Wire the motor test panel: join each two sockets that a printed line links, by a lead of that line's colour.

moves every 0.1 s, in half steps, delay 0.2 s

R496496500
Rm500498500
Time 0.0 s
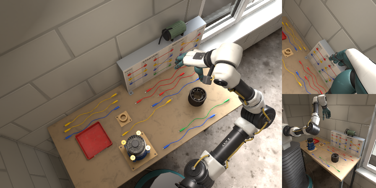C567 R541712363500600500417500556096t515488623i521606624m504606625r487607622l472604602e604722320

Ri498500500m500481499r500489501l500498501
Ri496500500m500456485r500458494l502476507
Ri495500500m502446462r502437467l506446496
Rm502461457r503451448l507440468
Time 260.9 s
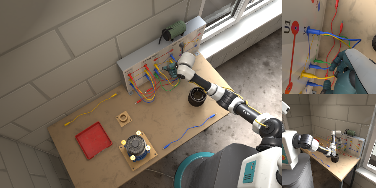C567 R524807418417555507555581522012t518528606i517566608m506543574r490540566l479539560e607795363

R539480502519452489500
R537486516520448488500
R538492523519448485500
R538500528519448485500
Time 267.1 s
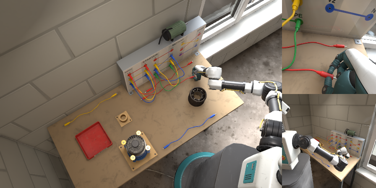C567 R575849425472595485492513599000t518535606i519556608m506545563r490541557l478541551e660782368

R560498465505558498500
R561498463507558499500
R559496463510558503500
R558494460513558505500
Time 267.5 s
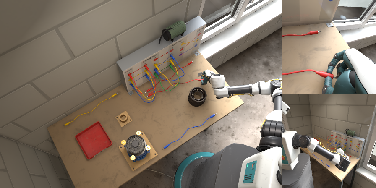C567 R588849419471596499532511594000t518535606i522556608m506545563r490543556l478542551e666776369

R556494459515556505500
R554496460516552504500
R550500463516548504500t503512494
R544506466513538505500
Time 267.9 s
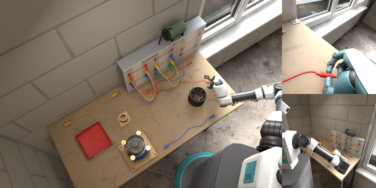C567 R600848412472594519566505575000t517535606i523556608m506545563r490543556l478542551e671778365

R536516473508526502500
R525522481504514500500t503510495i498490494
R518526487t503506497i497493496
R512522490t503505497i499495497
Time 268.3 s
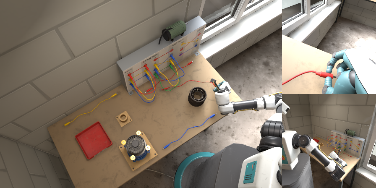C567 R610850406476591535584501555000t517535606i523556608m506545563r490543556l478542551e674788354

R508516493500500500500i501496498
hold
R499500497t500505498i500495497
hold
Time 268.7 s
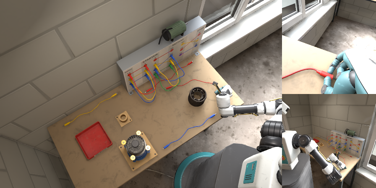C567 R613855404477590536585500552000t520535606i519556608m506545563r490543556l478542551e675793348

hold
hold
hold
R496500500
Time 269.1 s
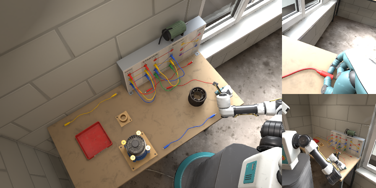C567 R613855404477590536585500552000t519535606i519556608m506545563r490543556l478542551e675793348

R495500502
hold
Rt500507497i501493497
Rt501508496i502492496
Rt501509496
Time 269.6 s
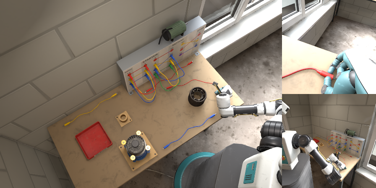C567 R613855404477591536585500552000t519535606i519556608m506545563r490543556l478542551e675793348

Rt501508496
Rt500503499i500497499
Rt500499500i500501500
Rt500497501i499503500
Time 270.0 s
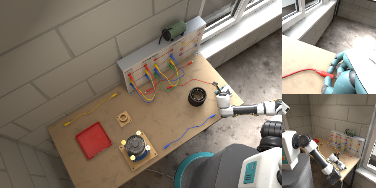C567 R613855404477591536585500552000t519535606i520556608m506545563r490543556l478542551e675793348

Rt500495501i499505500
Rt499492501i498509500m500499505r500499502l500499501
Rt498492500i498509500m500498507r500498506l501498505
Rt498493500i498508500m500498507r500499504l500499504
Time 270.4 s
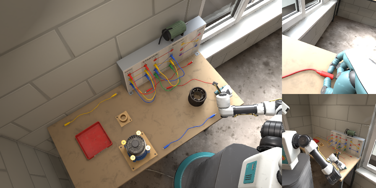C567 R613855404477590536585500552005t519532606i519559607m506545563r490543556l478542551e675793348

R498498499t498496500m500500506r500499502l500499503
R498496499t499501500i500499500m500501505r500499505l500499505
Rt500508498i501493498m500501501r500499503l501500503
R496496498t501512497i502488496m500500497r499501499l501501499
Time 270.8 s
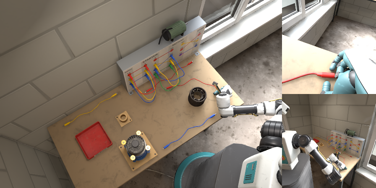C567 R613855404477590536585500552016t518524606i517568607m506543571r490541561l478540555e675793348

Rt501511496i502490496r500500497
R496496498t500497502i499504503m500500502r500500503l500499502
Rt499494502i498508504m500500502
Rt499493503m500500502r500500504
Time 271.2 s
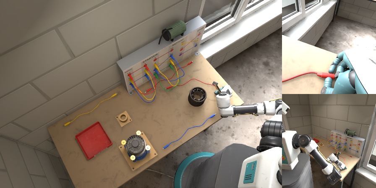C567 R613855404477590536585500552002t518534604i519559604m506543570r490541562l479540556e675793348

Rt500497501i500502500m500500502
hold
R498496499
R498488499t500501500
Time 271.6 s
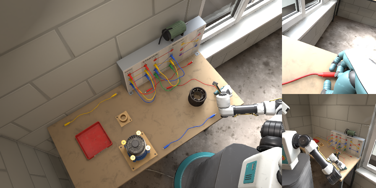C567 R613855404477590536585500552012t517528606i517566608m506543574r490540566l479539559e675793348

R498480499
R495470502497496496500
R490464506494490490500
R486464515488482480500
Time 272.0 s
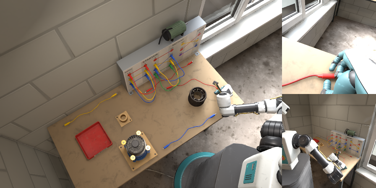C567 R613852404477591536585500553011t518528606i518566608m506543574r490540566l479539560e676790351

R480472521482474473500
R478478527479466467500
R475484528478464464500
R474486529476462463500
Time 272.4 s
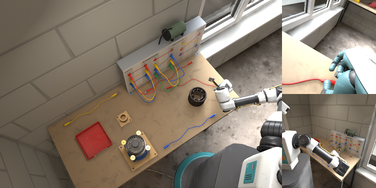C567 R611846408487596524576494565011t518529606i518566608m506543574r490540566l479539560e673778363

R474488529476462463500
R474488529477460461500
R474488529475460461500
R474488529474460462500
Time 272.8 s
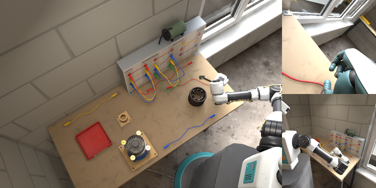C567 R607844413508599507554490584011t518529606i518566608m506543574r490540566l479539560e667783365

R474488529475460465500
R477490524475460470500
R479492519471458477500
R485494512467458486500
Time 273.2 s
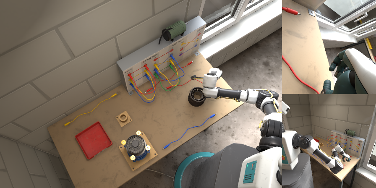C567 R603842419533594495527496596011t518529606i518566608m506543574r490540566l479539560e655795361

R488494510462458495500
R490496506458458499500
R492496503456460503500
R490496502455460504500
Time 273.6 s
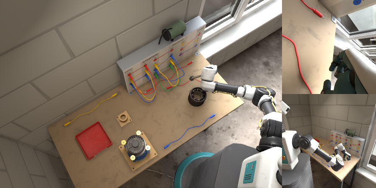C567 R600841422544588484498519598011t518529606i518566608m506543574r490540566l479539560e650793365

R490496502458462503500
R489498504458462503500
R489498504458460503500
R490498502455460504500
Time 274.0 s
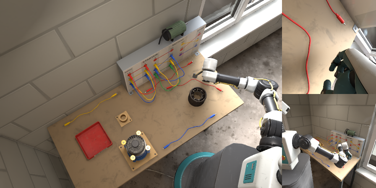C567 R599841422550582470472548583011t518529606i518566608m506543574r490540566l479539560e650784371

R490498502456460503500
R491498500458460503500
R493498496461460507500
R499496493463460515500
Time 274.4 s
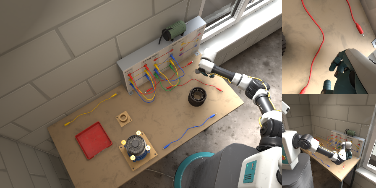C567 R597841423557572461451569554011t518529606i518566608m506543574r490540566l479539560e641786373

R505496489469462522500
R513496484473462531500
R520496479477464538500
R521494477478466540500
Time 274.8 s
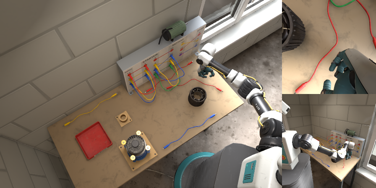C567 R597841421560569460432571519011t518529606i518566608m506543574r490540566l479539560e632786374

R521492477478468543500
R519494476478468545500
R518494478477468542500
R518494478477466542500
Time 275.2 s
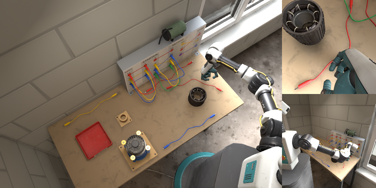C567 R600841417549578462413549490011t518529606i518566608m506543574r490540566l479539560e643778377

R519496476477468542500
R522502475479470537500
R520510474482474531500
R520520474484478523500
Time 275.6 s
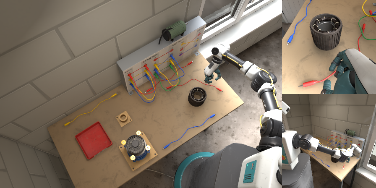C567 R604841413534584458409518464011t518529606i518566608m506543574r490540566l479539560e645774378

R519526476488484514500
R515522479493490505500
R512514486497496501500
R506504492
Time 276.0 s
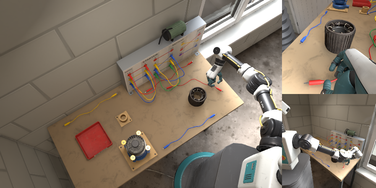C567 R607846409528584453413501450011t518529606i518566608m506543574r490540566l479539560e641779377

R504498493500500500500
R501496494
hold
hold
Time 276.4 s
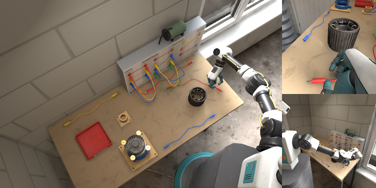C567 R609848408528584453414500449011t518529606i518566608m506543574r490540566l479539560e640780376

hold
hold
R501492494
R502492492
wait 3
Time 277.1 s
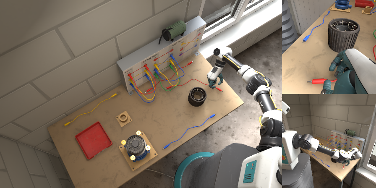C567 R609848408528584453414500449011t518529606i518566608m506543574r490540566l479539560e641780376

R504498493
R508502488502500501500
R514512485
R518518482504500502500
